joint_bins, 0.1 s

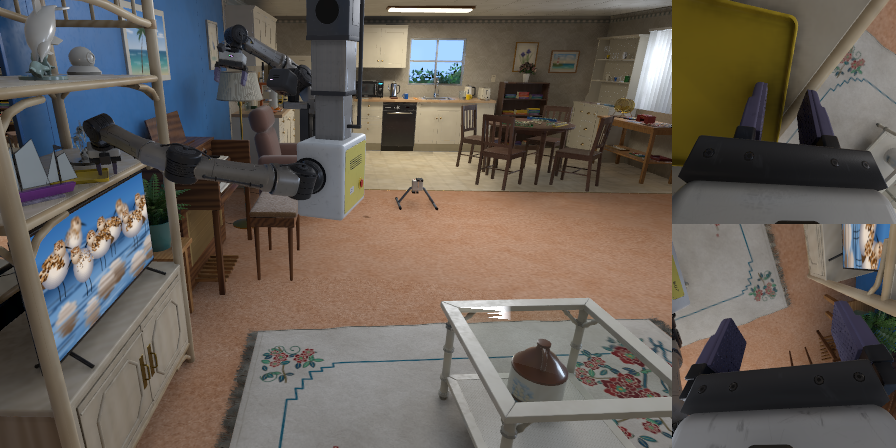R joints 146 13 -102 61 -33 101 -48, 442 -26 1459, 5 30 -95, 96 24 12, 94. L joints 107 43 -91 51 -71 83 -36, 693 400 1175, 33 -33 -88, -70 -71 0, 35. Torso joints 452. Base. Camera -548 1584 1539, 30 -89 -35, -95 -32 1

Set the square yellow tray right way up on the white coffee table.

128 128 128 128 128 128 128 255 128 128 128 129 128 128 128 96 128 128 128 128
